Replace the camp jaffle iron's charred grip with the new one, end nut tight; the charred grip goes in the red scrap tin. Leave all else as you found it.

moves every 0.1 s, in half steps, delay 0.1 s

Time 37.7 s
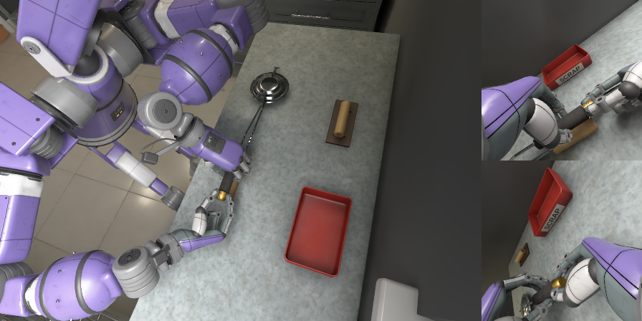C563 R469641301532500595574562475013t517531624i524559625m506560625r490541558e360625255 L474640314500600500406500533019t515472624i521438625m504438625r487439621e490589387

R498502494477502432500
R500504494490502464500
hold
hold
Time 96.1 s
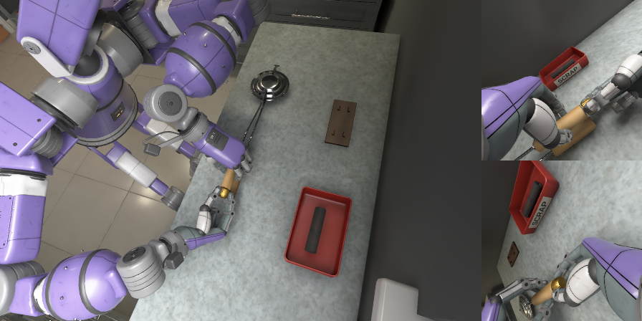C563 R470641302532499595542590486014t514531625i524560626m506560625r490541561e368626254 L475640316499600499409500540019t515472624i521438626m504439626r487440622e491588392

R502500498535500610500m499493497
R502500500537500608500r500501497 Lr501503499
R502500500537500606500
R502502500537500604500e590498531
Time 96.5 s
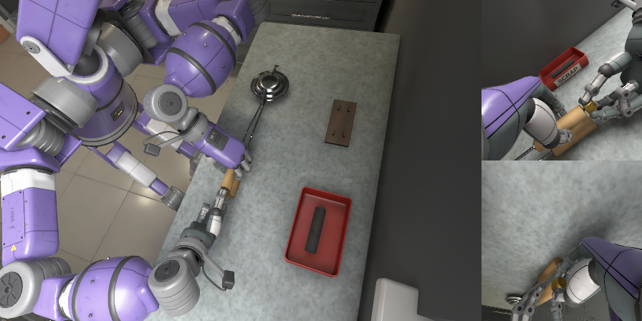C563 R470641302533500594466593512013t513531624i524560626m506559625r490542558e388621256 L475640316499600499409500540019t515472624i521438626m504439626r487440622e491588392

R502502500537500606500t505519494r500501499
R502500500529500580500
R502502500514500538500
R500502500
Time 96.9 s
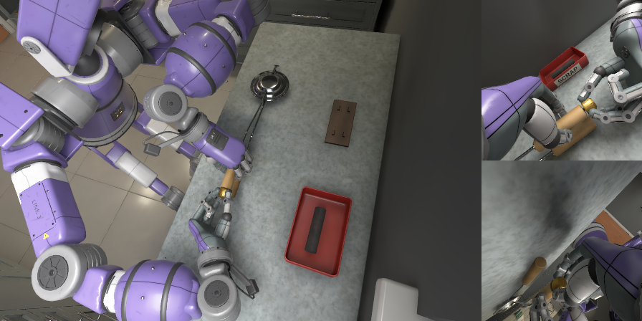C563 R470641302533501595415545529013t514531624i524560626m506560625r490543556e404622263 L475640316499600499409500540018t515472624i521438626m504439625r488440622e491588392

R500502500502500500500
Rt505518494
Rt502509498i499495499m500497499
Rt500499500i500501500m500501500
R502502500500500494500
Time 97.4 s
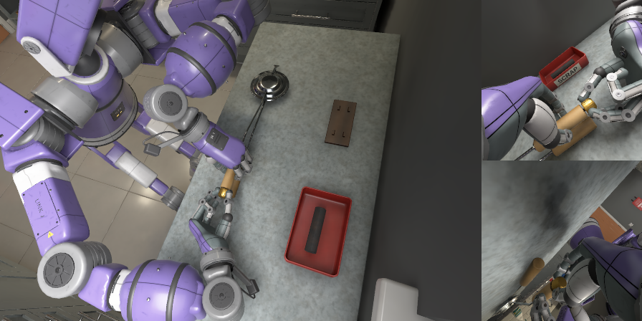C563 R470641302532501595413541529013t514531624i524560626m506560625r490543556e405622263 L475640316499600499409500540018t515472624i521438626m504439625r488440622e491588392

R502502500498500488500t500499500i500502500m500502500
R500502500490500466500t500498500i500502500m500502500
R500502500477500434500t500497500i500503500m500503500
R500500500471500412500t501494500i500507500m500507500r500499504e430490469
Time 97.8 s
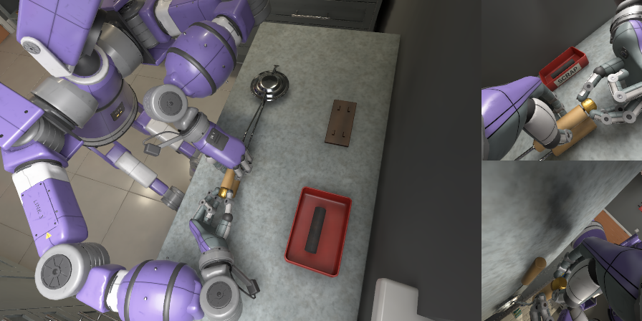C563 R470642302532500595419551528018t513529625i524562626m506562625r490543556e403622262 L475640316499600499409500540019t515472624i521438626m504439625r488440622e491588392

R500498500469500408500r500499505
R500498498469500408500t501498500m501504500r500499506
R500498498469500410500t501501500i499501500r500499506
R498500500469502410500r500499505e416510485
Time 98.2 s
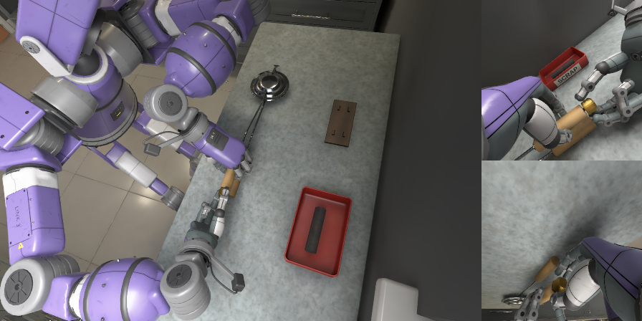C563 R470642302532500595469594511030t514524625i524569626m506569625r490542561e388621256 L475640316499600499409500540018t515472624i521438626m504439625r488440622e491588392

R498500500471502410500
R498500500471500408500
R500500500469500408500
R500500500469500408500e438526507
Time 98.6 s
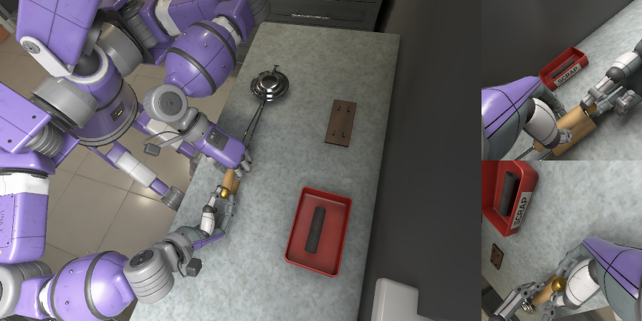C563 R470641302532500595535593489029t515525625i523569626m507569625r490541565e370625254 L475640316499600499409500540018t515472624i521438626m504439625r488440622e491588392

R500500500471500408500
R500500498471500410500
R500502500471500408500
R500502500479502432500
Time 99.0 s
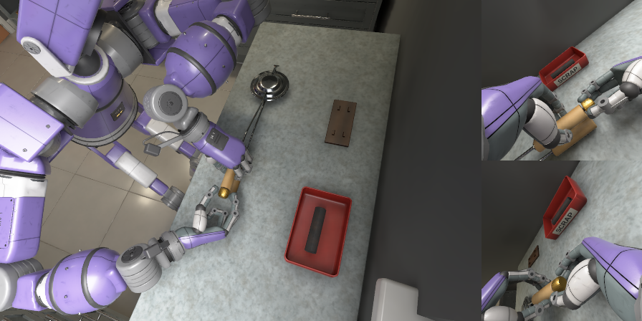C563 R470641302531500595584546472028t515525625i523569626m507569625r490541565e359633257 L475640316499600499409500540018t515472624i521438626m504439625r488440622e491588392

R500502498490502466500
R502500498
R502500500502500500500
Rt500502500i500497500m500499500
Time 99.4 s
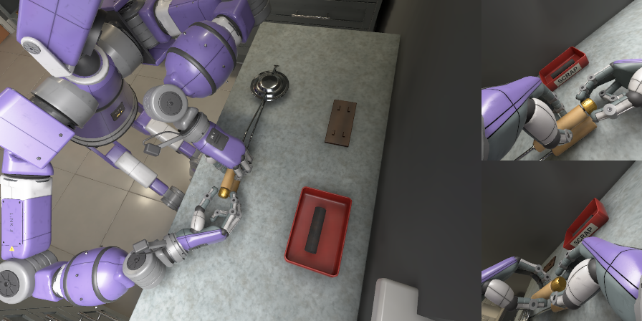C563 R470641302532501595594515469028t515525625i523569626m507569625r490541565e357644262 L475640316499600499409500540018t515472624i521438626m504439625r488440622e491588392

Rt500506500i500493500m500495500
Ri500493500
Rt500506500i500492499m500495500
R500500500500500502500t500500499i500492500m500495500
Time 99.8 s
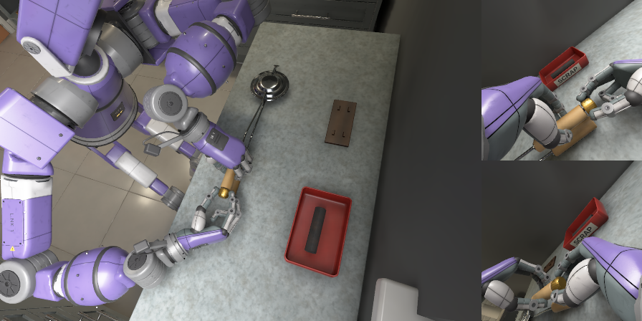C563 R470641302532500595594516469020t515529625i524563626m507565625r490541565e358644262 L475640316499600499409500540018t515472624i521438626m504439625r488440622e491588392

Ri500498499m500495500
R500500500t500500499m500494500
R500500500502500506500t500502500i500496499m500499500
R500500500506500514500t501509498i499492498m499498498
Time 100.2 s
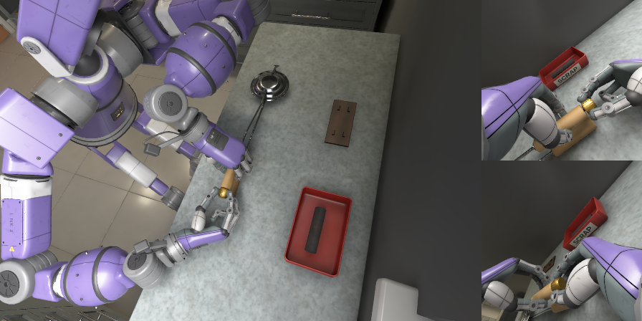C563 R470641302532500595593517469018t515528624i524560626m507560626r490541565e358643261 L475640316499600499409500540019t515472624i521438626m504439625r488440622e491588392

R500500502514500538500t501515496i499490498m499496497r500500497
R500500502523500568500m499495497
R498500500531500592500t503514496r500500497
R500500498535500604500r500500497
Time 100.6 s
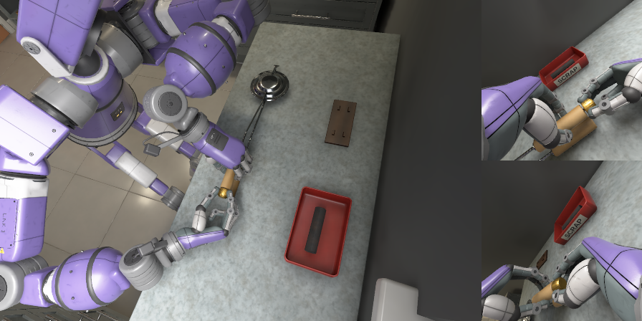C563 R470641302532499595585544472014t513530624i525557626m506559625r490541563e359634257 L475640316499600499409500540019t515472624i521438626m504439625r488440622e491588392

R500500498535500606500t505514496i497491497m500495498
R502500498535500610500t504516496i497490497m500494498r500500497e580462493
R502500500535500608500t505517495i497489496r500501497
R502498500535500608500
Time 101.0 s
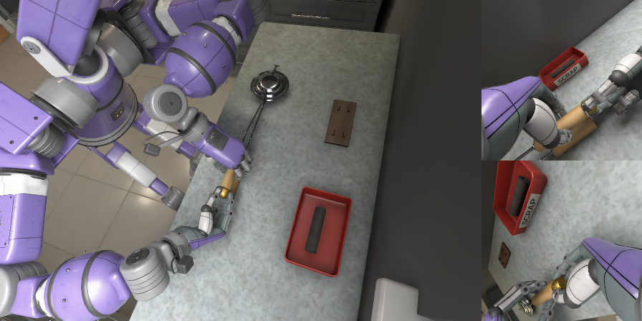C563 R470642302533499595528596491013t513530624i524557626m506559624r490541560e372624254 L475640316499600499409500540019t515472624i521438626m504439625r488440622e491588392

R500500500537500608500r500501497
R502498500537500608500t505518495r500501498e598486523
R502498500537500606500
R502500500537500604500
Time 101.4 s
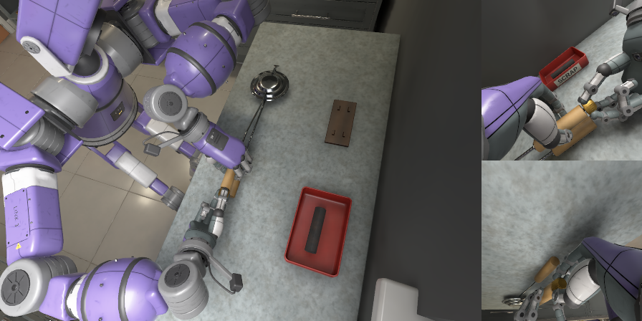C563 R470642302533501594452586516013t513530624i524557626m506559625r490542557e391620257 L475640316500600499409500540019t515472624i521438626m504439625r488440622e491588392

R502500500533500588500
R502500500518500546500
hold
hold
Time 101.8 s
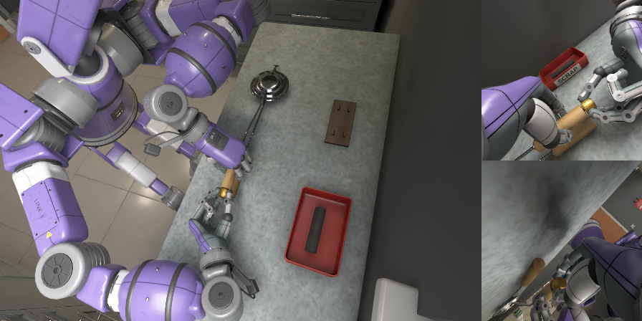C563 R470641302532501595413541529013t514531624i525558626m506559625r490542556e405621263 L475640316499600499409500540019t515472624i521438626m504439625r488440622e491588392

Rt504513496i497490496
R502502500500500496500t501505499i499496499m500498499
R502500500498500492500t500499500i500501500m500501500
R502500500496500482500t500499500
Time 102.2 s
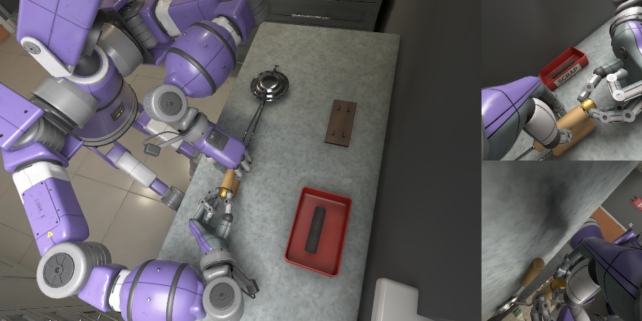C563 R470641302532501595414541529013t514530624i524558626m506559625r490542556e405622263 L475640316499600499409500540018t515472624i521438626m504439625r488440622e491588392

R502500500485502452500t500498500i500502500m500502500
R500502500475502424500t500498500i500502500m500502500e442484469
R500500500469500410500t501495500i500506499m500505500r500500501
R500500500469500408500t501495500i499509499m501508500r500499505
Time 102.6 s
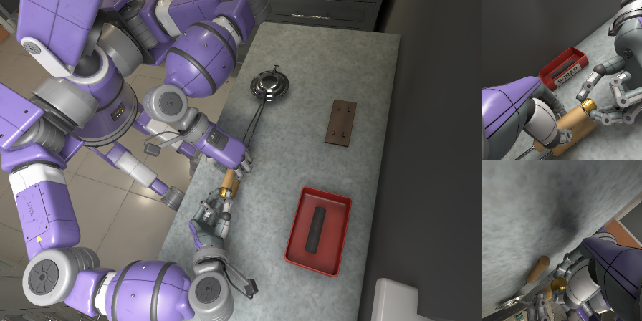C563 R470642302533500594432569524018t513528624i525561627m505562625r490542556e398620259 L475640316499600499409500540018t515472624i521438626m504439625r488440622e491588392

R500500500469500408500t501497500i499507499m501506500r500498506
R498500500469500408500t501500500m501503500r500498507
R498500500469500410500r500499505
R500500500469500408500e422518495
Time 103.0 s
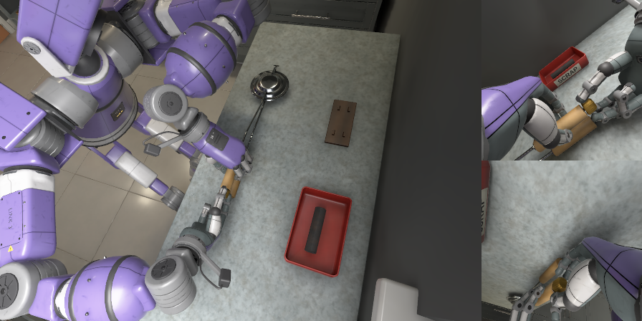C563 R470642302532500595491600503030t515524624i524569625m506569625r490540562e381621255 L475640316499600499409500540019t515472624i521438626m504439625r488440622e491588392

R500500500471500410500i500499500r500500502
R500500500471500410500
R498500500471502408500
R500500500471502408500e450542515
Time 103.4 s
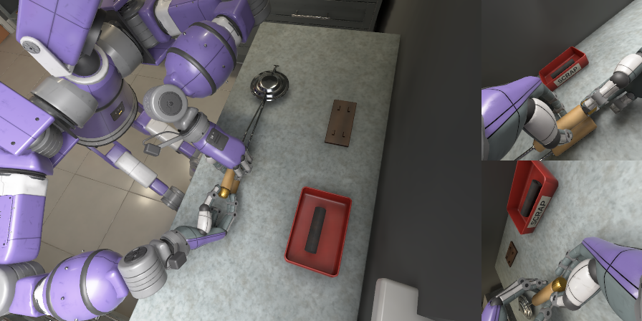C563 R470641302531500595556581482029t515525624i524568625m507569625r490540566e366626255 L475640316499600499409500540019t515472624i521438626m504439625r488440622e491588392

R500502500471500408500
R502502498471500414500
R502502496483502448500
R500502498494502478500
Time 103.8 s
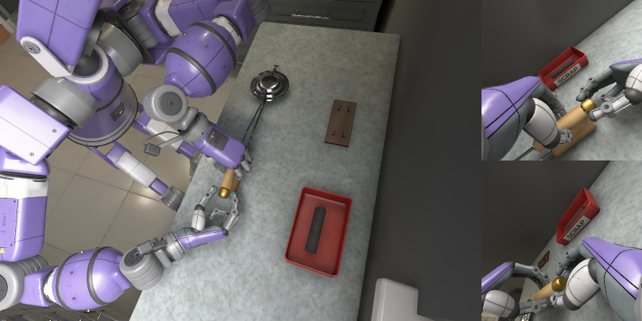C563 R470641302531500595592525470028t515525624i524568625m507569625r490540566e358639259 L475640316499600499409500540019t515472624i521438626m504439625r488440622e491588392

R500500500500500496500
hold
Rt500503500i500497500m500497500
Rt500505500i500495500m500495500
